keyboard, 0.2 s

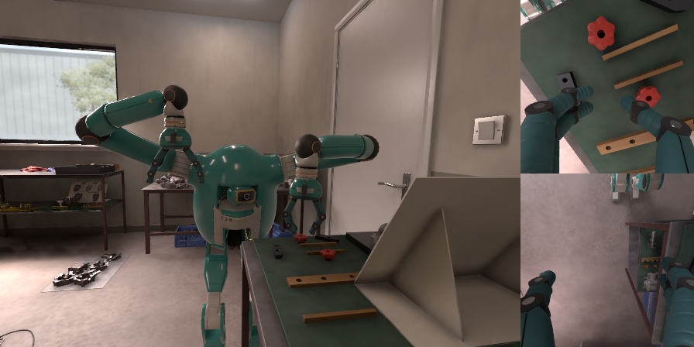R -250 94 725, 0 100 0, 99 0 15, 126, tips 0 -75 146, 12 74 147, -12 74 147. L 129 229 686, -2 100 1, 96 2 -28, 33, tips 0 26 145, 12 -25 146, -12 -25 146. Base. Camera 1178, 0 10 99, 100 -2 0

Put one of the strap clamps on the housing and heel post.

L> a40 f12 q8 x1
